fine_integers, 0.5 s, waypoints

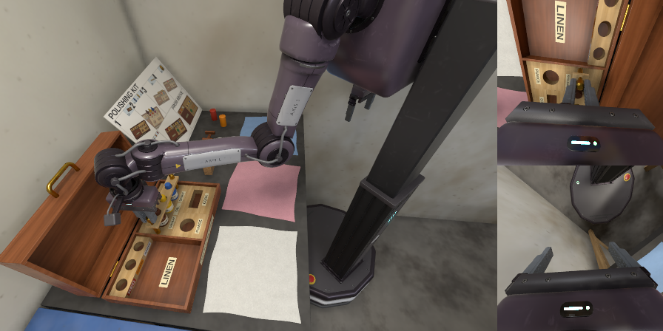R 153 -188 933, 0 0 -100, 0 100 0, 110. L 217 641 935, 0 -1 -100, 67 74 0, 15. Base. Camera -237 602 1508, 56 -37 -74, -60 -80 -5
15255,-18809,93318,0,-31399,6,11000,21729,64139,93460,11258,29265,-55,1504,0,0,0

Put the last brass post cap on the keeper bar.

15252,-18827,93313,0,-31397,9,11000,21725,64178,92749,11258,29266,-42,47,-6,-8,-1
